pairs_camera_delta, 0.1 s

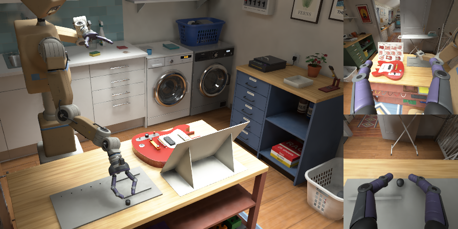R -192 341 1331, 36 87 -33, -88 20 -44, 34, tips 0 -26 146, 0 25 146. L -410 -398 1751, 60 55 -58, -78 26 -56, 126, tips 0 75 146, 0 -74 147. Base. Camera 979, 3 -89 -46

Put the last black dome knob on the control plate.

R: position x=+0 y=+17 z=+9 grip=-1 index index_x=+0 index_y=+0 index_z=+0 | L: position x=+0 y=+0 z=+0 rotation rx=-0.1 ry=+0.0 rz=+0.0
